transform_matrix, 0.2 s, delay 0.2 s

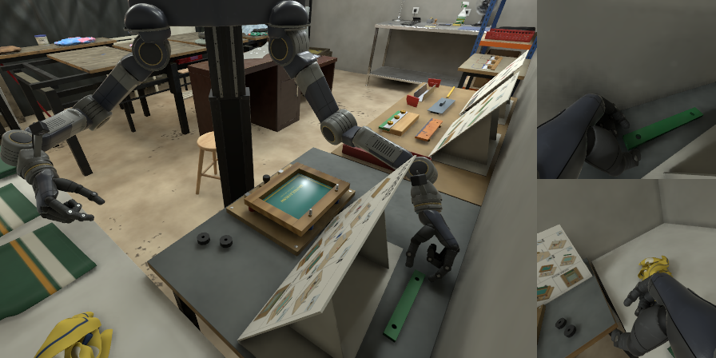R 511 -301 141, 0 82 -57, 100 0 0, 25, tips 15 19 124, 15 74 125, 7 44 74, -10 40 66, -22 39 60. L 658 447 22, 40 -54 -74, -80 -60 0, 21, tips 15 -21 124, 15 -72 125, 6 -43 74, -10 -40 66, -22 -39 59. Base. Camera 1029 70 561, -82 6 -58, 8 100 -1
right matrix: -0.002 1.000 0.001 0.511 0.573 0.000 0.820 -0.301 0.820 0.002 -0.573 0.141; gripper: 0.025; thumb: 0.015 0.019 0.124; index: 0.015 0.074 0.125; middle: 0.007 0.044 0.074; ring: -0.010 0.040 0.066; little: -0.022 0.039 0.060
left matrix: 0.445 -0.802 0.399 0.658 -0.594 -0.598 -0.539 0.447 0.670 0.003 -0.742 0.022; gripper: 0.021; thumb: 0.015 -0.021 0.124; index: 0.015 -0.072 0.125; middle: 0.006 -0.043 0.074; ring: -0.010 -0.040 0.066; little: -0.022 -0.039 0.059
base: 0.000 0.000 0.000

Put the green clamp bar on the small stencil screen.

right matrix: -0.001 1.000 0.001 0.511 0.572 0.000 0.820 -0.301 0.820 0.001 -0.572 0.141; little: -0.021 0.039 0.060
left matrix: 0.444 -0.802 0.400 0.658 -0.594 -0.597 -0.539 0.447 0.671 0.002 -0.741 0.011; thumb: 0.015 -0.023 0.124; index: 0.015 -0.071 0.125; ring: -0.010 -0.040 0.067; little: -0.021 -0.039 0.060
